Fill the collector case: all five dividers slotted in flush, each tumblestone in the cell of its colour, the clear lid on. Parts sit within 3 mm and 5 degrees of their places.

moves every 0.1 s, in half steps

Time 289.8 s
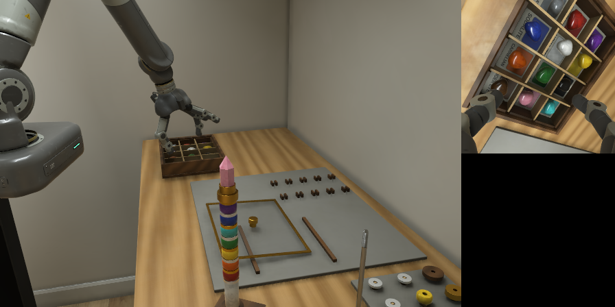C520 R455595553521596518574472561099t500438676i530623659m500560678r470625656e402452492

R506536485498512499500
R502536494
R500526500
R503514502500500500500
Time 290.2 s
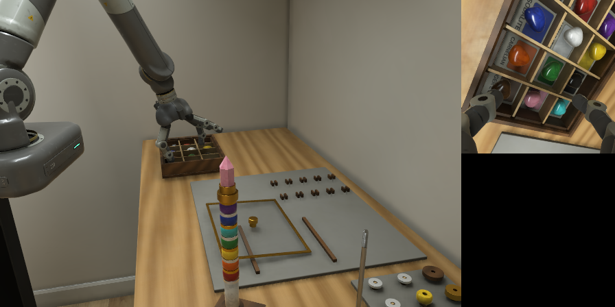C520 R456602551522596516577473557099t500438676i530623659m500560678r470625656e403455496

R507502505
R507502505
hold
hold
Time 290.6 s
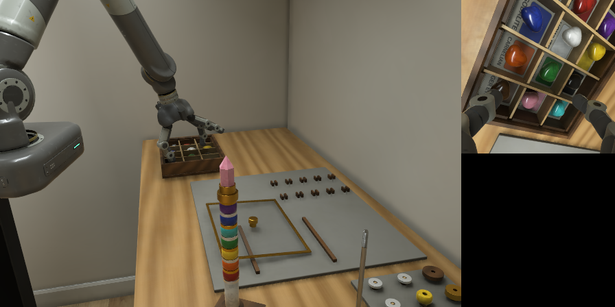C520 R457602552522596516578473557100t500437676i530623659m500560678r470625656e404456497

R500480500t500500499
R500458500501506498500
R501452506500526500500
R504462512499544502500
